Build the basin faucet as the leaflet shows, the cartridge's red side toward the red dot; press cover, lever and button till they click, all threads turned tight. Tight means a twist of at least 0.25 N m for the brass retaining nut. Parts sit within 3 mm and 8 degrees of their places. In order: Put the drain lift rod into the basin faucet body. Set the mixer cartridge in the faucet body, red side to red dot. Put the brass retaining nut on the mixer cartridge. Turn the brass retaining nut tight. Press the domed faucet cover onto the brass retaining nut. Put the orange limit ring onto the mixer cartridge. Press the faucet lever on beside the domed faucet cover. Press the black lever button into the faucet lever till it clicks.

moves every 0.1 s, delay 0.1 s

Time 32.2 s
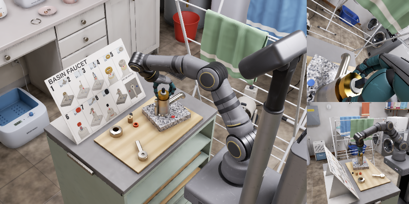C541 R512761568500600501598500519041t511511604i520564605m505565605e553701520

Rt506532492m500484496
R500500502t503516498i499492499m500492499
Rt499500500i500501500m500500501
R500499502t500499500m500501500
R500498501499496500500t500499500i500502500m500502500
R500498501499479500500t501499500i500502500m500502499
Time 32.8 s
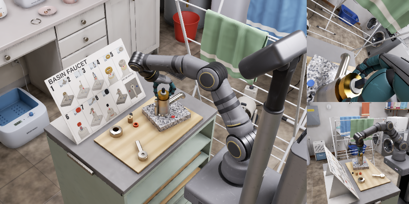C541 R512761568500600500598500519045t510509604i520565605m505566606e553701520

R500498501499458500500t501497500i500503500m500503500
R500499501499441500500t501493499i500508500m500508499e532469474
R500499501500433500500t501495500i500506500m500506500
R500499500500430500500t501498500
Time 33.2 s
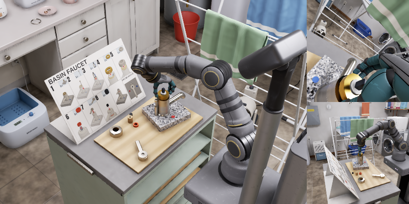C541 R512761568500600499587501549052t511506604i520569605m505570606e557696516

R500499500500429500500t501501500
R500500499500428500500t501502500
R500500500500429500500
R500500500500434501500
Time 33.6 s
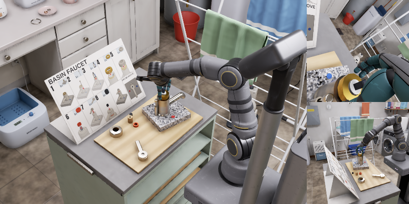C541 R512761568500600499530501595057t512504604i520573605m505574605e569687504

R500500500500439501500
R500499501500445501500
R499498502501448501500
R499498503501451501500
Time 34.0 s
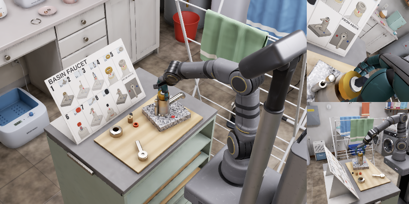C541 R512761567501600498457503590057t513504604i520573605m505574605e576684494

R499499503501450501500
R499499502500446502500
R498499501500441502500
R498498501500436503500
